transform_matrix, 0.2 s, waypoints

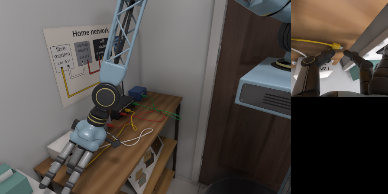R 518 600 35, 20 44 -87, -59 77 25, 23, tips 0 -25 176, 30 125 157, 0 22 178, -30 125 157. Camera 54 731 483, 63 -65 -43, -72 -69 -2
matrix: -0.783 -0.590 0.199 0.518 -0.464 0.766 0.444 0.600 -0.414 0.255 -0.874 0.035; gripper: 0.023; thumb: 0.000 -0.025 0.176; index: 0.030 0.125 0.157; middle: 0.000 0.022 0.178; ring: -0.030 0.125 0.157

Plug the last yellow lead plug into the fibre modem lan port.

matrix: -0.783 -0.590 0.198 0.505 -0.466 0.766 0.442 0.598 -0.413 0.254 -0.875 0.035; thumb: 0.000 -0.024 0.176; index: 0.030 0.125 0.156; ring: -0.030 0.124 0.157
